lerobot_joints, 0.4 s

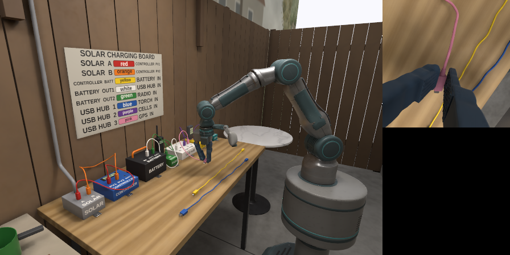R joints -45 28 94 -7 62 -64, 436 374 78, 2 -12 -99, -92 -38 2, 12. Torso joints 26. Base. Camera -163 1153 513, 65 -71 -27, -74 -67 0
{"j1.pos": -45.2, "j2.pos": 28.1, "j3.pos": 93.8, "j4.pos": -6.5, "j5.pos": 61.9, "j6.pos": -64.1, "grip.pos": 13, "t1.pos": 25.7, "forward.pos": 0.0, "left.pos": 0.0, "turn_left.pos": 0.0}

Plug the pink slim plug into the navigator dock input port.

{"j1.pos": -46.2, "j2.pos": 24.5, "j3.pos": 101.1, "j4.pos": -26.9, "j5.pos": 53.3, "j6.pos": -56.7, "grip.pos": 0, "t1.pos": 25.7, "forward.pos": 0.1, "left.pos": -0.2, "turn_left.pos": 0.0}
